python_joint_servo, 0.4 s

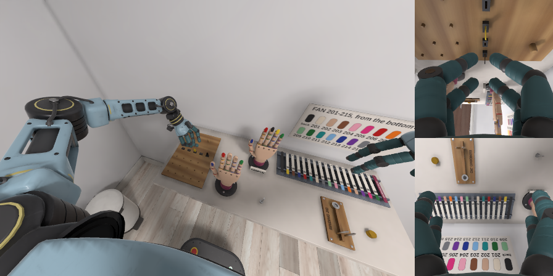R joints 113 72 -93 109 103 -106 -51, 419 -328 316, 0 0 -100, 0 100 0, 112, tips 19 -66 131, 19 66 131, -19 66 131, -19 -66 131. L joints 89 55 -110 83 -56 58 13, 514 226 94, -1 -51 -86, 100 -1 0, 13, tips 18 14 131, 19 -15 131, -19 -15 131, -19 15 131. Torso joints 718. Base. Camera 128 26 615, 63 22 -75, 33 -94 0
right.servo_j([1.978, 1.260, -1.619, 1.906, 1.803, -1.848, -0.896])
right.gripper.move(0.112)
right.move_thumb(0.019, -0.066, 0.131)
right.move_index(0.019, 0.066, 0.131)
right.move_middle(-0.019, 0.066, 0.131)
right.move_ring(-0.019, -0.066, 0.131)
left.servo_j([1.555, 0.960, -1.926, 1.450, -0.975, 1.019, 0.222])
left.gripper.move(0.013)
left.move_thumb(0.018, 0.014, 0.131)
left.move_index(0.019, -0.015, 0.131)
left.move_middle(-0.019, -0.015, 0.131)
left.move_ring(-0.019, 0.015, 0.131)
torso.move(0.718)
base.move(0.000, 0.000, 0.000)

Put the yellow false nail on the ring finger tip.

left.servo_j([1.538, 0.951, -1.926, 1.427, -0.975, 1.007, 0.206])
left.move_ring(-0.019, 0.015, 0.132)
